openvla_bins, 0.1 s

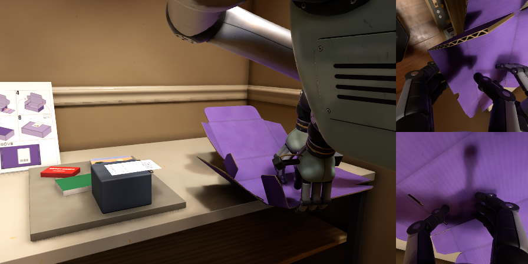R 280 126 892, -10 91 39, -99 -8 -7, 49, tips 0 -34 145, 23 33 146, 0 33 146, -23 33 146. L 249 149 732, -2 77 64, -7 -64 77, 45, tips 0 32 145, 23 -34 147, 0 -31 147, -23 -29 147. Base. Camera 321, 2 -98 -20

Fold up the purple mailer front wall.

128 128 128 128 128 128 111 128 128 128 128 128 128 128 128 128 128 128 128 124 123 131 110 118 119 53 128 121 126 128 132 127 128 132 127 128 132 127 128 128 128
